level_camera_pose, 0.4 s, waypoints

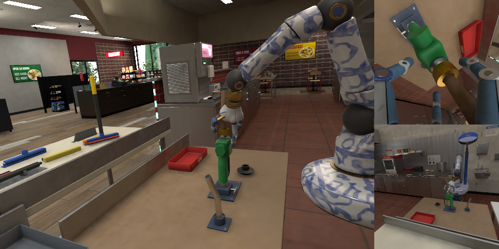R 151 275 926, -6 88 47, -12 -47 87, 101, tips 0 -59 147, 51 29 147, -50 29 147. Base. Camera 527, -2 24 97, 100 8 0
R538569481494588547488453587101t500500500i500500500m500500500 B500500500

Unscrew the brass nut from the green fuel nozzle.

R544569477494588547488453587102
